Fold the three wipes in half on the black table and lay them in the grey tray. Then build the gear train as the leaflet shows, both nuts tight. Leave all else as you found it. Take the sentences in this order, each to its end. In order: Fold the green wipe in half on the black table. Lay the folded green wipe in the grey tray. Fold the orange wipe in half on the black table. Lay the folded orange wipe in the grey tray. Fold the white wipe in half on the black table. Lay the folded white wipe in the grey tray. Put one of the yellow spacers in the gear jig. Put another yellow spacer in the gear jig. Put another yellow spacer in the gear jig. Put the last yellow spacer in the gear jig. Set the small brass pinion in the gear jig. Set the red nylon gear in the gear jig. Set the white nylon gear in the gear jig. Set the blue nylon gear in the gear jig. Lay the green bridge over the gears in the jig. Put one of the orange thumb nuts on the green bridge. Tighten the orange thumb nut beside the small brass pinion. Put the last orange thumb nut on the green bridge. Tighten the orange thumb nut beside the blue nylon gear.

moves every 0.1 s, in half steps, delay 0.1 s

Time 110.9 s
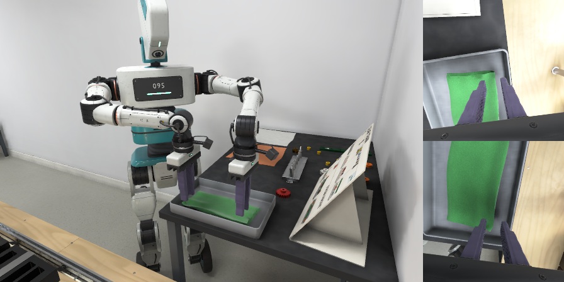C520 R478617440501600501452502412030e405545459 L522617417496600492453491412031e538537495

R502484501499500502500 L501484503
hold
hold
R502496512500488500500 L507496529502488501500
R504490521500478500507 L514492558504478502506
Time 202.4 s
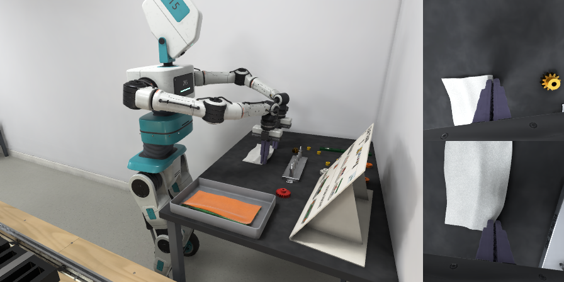C520 R561631528494600502588507453003e503555485 L586631574494600503588507453003e545541628

hold
R495478503500500498500e502482487 L491478506500500500500
R489454506499500496500 L484456509500500498500e491466528
R483444507497500496500 L485442507497500495500
R482444510498500498500 L487444507497502496500
R480444520500506498500 L494442509498506498500
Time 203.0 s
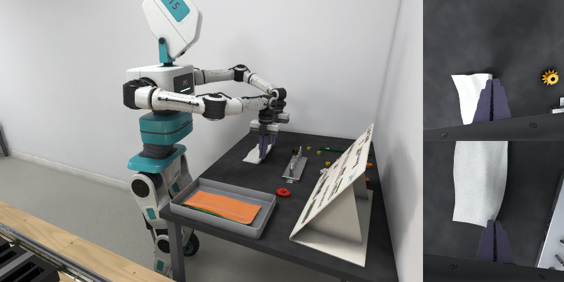C520 R559624529496600501588504453003e503550481 L583624575497600502588504453003e544536633

R477442529497512496500 L500440512498512498500
R473438540497520496500 L504438518498520498500
R469440549498526498500 L507440523500526498500
R468448553500528500500 L509448525500528498500
R470456555500528500500 L507458523500528498500
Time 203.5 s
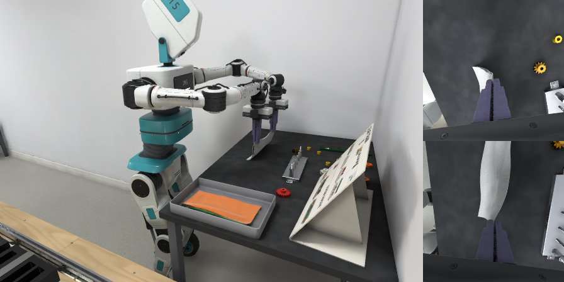C520 R552607538500600500580500440003e503543481 L583607579499600500580501440003e541530640

R470466553500526500500e506476529 L502466522500526500500e496494509
R469474549500524500500 L500472520500522500500e491486514
R469478549500522500500 L498476519500522500500e491490516
R469480551500520500500 L496480519500522500500e489492518
R469484551500520500500 L492486522500522500500
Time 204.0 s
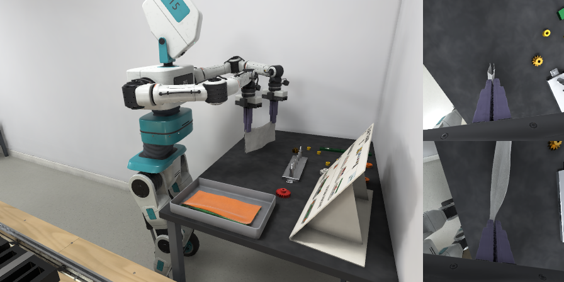C520 R544598552500600499564499423003e505537488 L584598585500600500564500423003e538527645

R469486551500522500500 L490486520500522500500
R467490551500522500500 L487488519500520500500
R469494549502520502500 L487494517500520502500
R482498530 L492498512
R494500509500504500500
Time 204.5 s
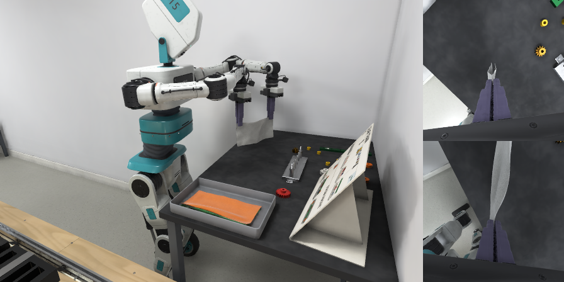C520 R535595566500600499547499412003e505536498 L581595591500600500548500412003e535526650

L500500500
R500500500
hold
hold
hold
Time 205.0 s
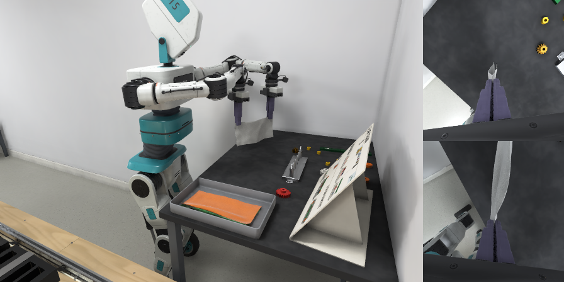C520 R534595567500600499546499411003e505536499 L581595591499600500547500411003e535526650

hold
L500500500500502498500
B500500499
L500500500500500500500 B500500493
B500500484
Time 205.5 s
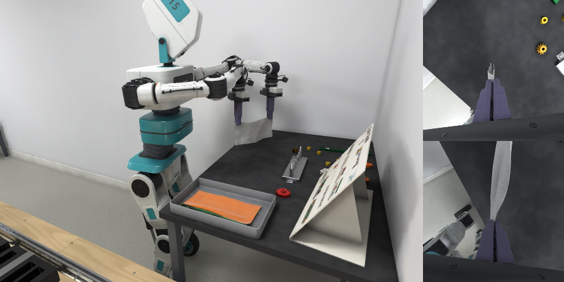C520 R534595567500600499546499411003e505536499 L581595591500600500546500411003e535526651

B500500474
L500500498 B500500465
R500500498 L500500498 B500500456
B500500448
L501500497 B500500440
